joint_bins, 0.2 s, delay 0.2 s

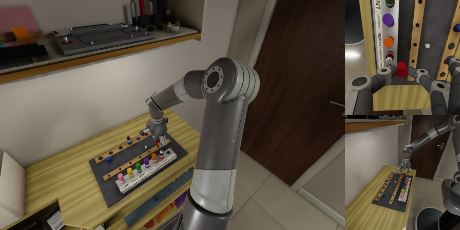R joints 58 33 49 113 -48 52 -7, 548 -149 149, 8 0 -100, 99 7 8, 18, tips 0 -23 175, 30 99 175, 0 18 178, -30 99 174. Torso joints 762. Base. Camera 10 110 841, 64 -42 -64, -56 -83 0

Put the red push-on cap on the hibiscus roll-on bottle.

128 128 127 131 128 125 130 6 128 128 128 128 128 128 128 128 128 128 128 128 128 128 128 128
